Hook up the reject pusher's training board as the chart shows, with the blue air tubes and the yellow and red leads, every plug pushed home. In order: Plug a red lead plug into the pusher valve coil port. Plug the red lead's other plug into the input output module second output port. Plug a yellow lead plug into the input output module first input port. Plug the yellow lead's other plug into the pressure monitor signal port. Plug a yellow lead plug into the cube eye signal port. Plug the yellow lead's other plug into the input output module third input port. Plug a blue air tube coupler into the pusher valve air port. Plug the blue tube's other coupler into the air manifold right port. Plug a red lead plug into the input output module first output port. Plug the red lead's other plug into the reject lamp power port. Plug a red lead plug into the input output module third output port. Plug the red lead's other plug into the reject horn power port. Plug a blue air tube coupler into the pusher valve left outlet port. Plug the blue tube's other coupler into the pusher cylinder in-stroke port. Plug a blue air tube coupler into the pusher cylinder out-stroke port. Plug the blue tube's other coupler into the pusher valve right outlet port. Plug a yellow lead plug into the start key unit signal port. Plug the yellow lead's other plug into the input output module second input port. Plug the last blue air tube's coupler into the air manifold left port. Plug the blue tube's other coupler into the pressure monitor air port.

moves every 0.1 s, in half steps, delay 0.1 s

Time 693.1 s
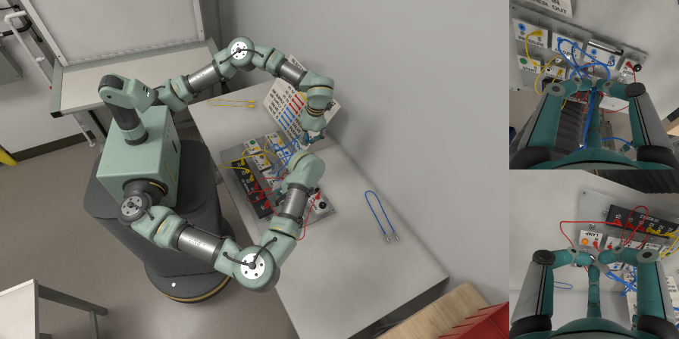C555 R530705360493599512485487598011t500488630i515508630m489506631e499660293 L552699422500600501596500470007t500512644i510494644m491494643e491632458

L496528503
L496558503
R498498502 L498588502
L498616502
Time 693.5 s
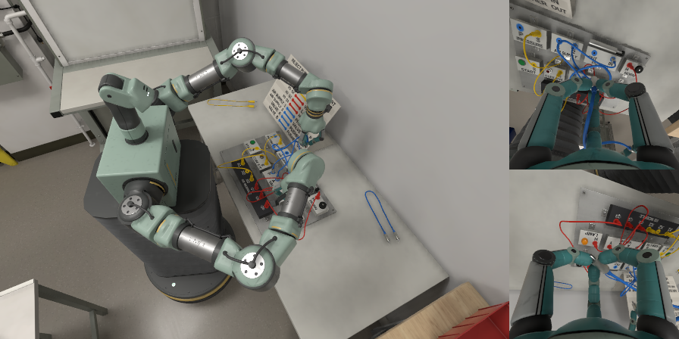C555 R529705361493599512485487598011t500488630i515508630m489506631e499660294 L552703422500600500596500471007t500512644i510494644m491494643e492634459

R501496504 L497634505
R501496504 L497634505
L497620505498500498500
L496594503
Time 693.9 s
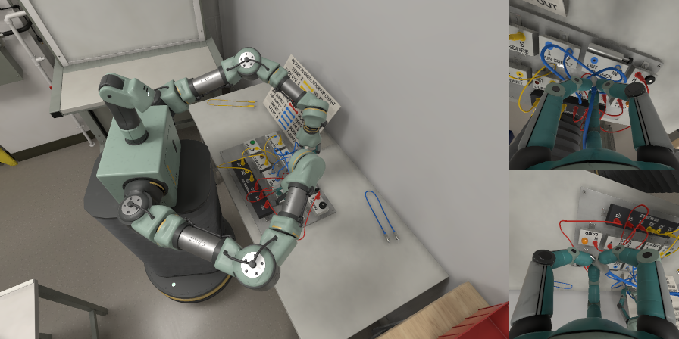C555 R530705361493599512485487598011t500488630i515508630m489506631e499660294 L552723423500600501596500471007t500512644i510494644m491494643e496644461

Rt501503498m504503499 L496568503
L496542501
hold
hold
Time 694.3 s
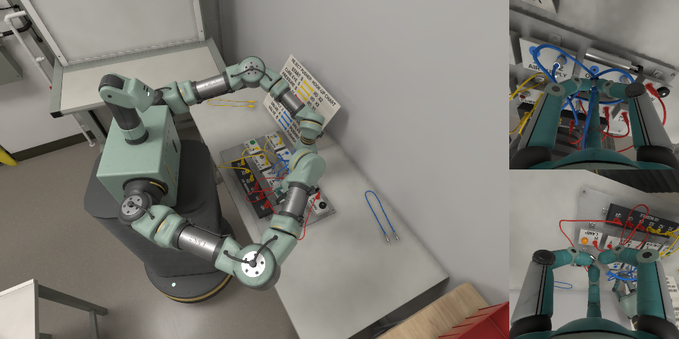C555 R530705361493599512485487598011t500488630i515508630m489506631e499660294 L552737423500600500596500471007t500512644i510494644m491494643e498653462

L498500500
hold
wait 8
Le506530509
Le507548519
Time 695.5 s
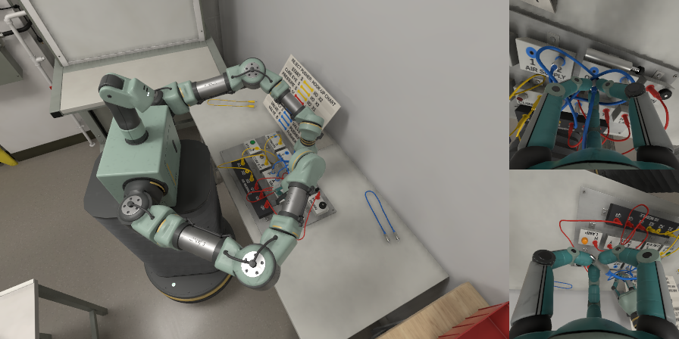C555 R530705361493599512485487598011t500488630i515508630m489506631e500660294 L552738423500600500596500471007t500512644i510494644m491494643e498653462

Le507562527
L498498502e506564523
Le507566517
Le504562513
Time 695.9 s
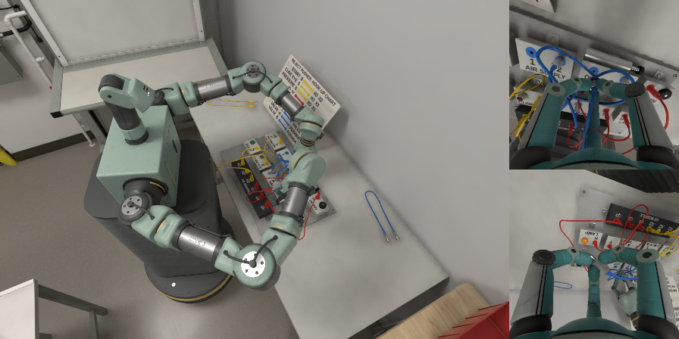C555 R530705361493599512485487598011t500488630i515508630m489506631e500660294 L552738423500600500596500470007t500512644i510494644m491494643e499661467

Rt501502498m505503498 Le504562510
Le501564508
Re503504504 Le502566502
Le503564495
